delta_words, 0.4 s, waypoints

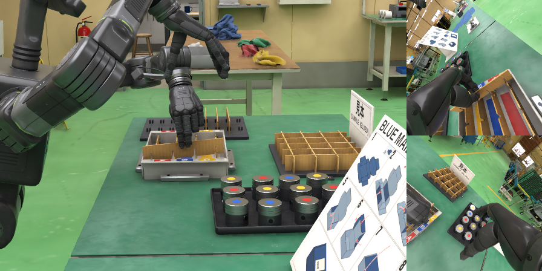R -21 212 1321, 0 100 0, 98 0 18, 96, tips 15 -12 123, 21 106 124, 4 106 125, -13 107 122, -28 104 102. L -56 407 1476, 9 100 -4, -16 6 98, 0, tips 15 -41 124, 20 -55 125, 5 -55 126, -10 -40 66, -21 -39 60. Base. Camera 486, 0 26 97, 100 2 0

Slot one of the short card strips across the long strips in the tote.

R right 0 tipaway 0 L right 2 down 10 tipleft 2t502487495i500508497m500503499r500500501l500500499 B500500500
